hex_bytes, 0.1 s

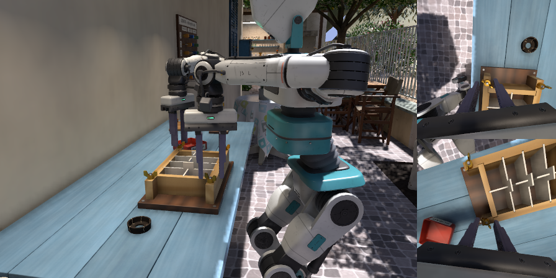R -108 305 1085, 0 100 0, -58 0 -82, 42. L 3 304 769, 0 100 0, -100 0 -3, 42. Base. Camera 403, 0 26 96, 100 1 0

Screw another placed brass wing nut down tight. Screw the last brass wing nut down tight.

7FC7FF8338008017F5FC27FC8078407F48077FDFC5800800800
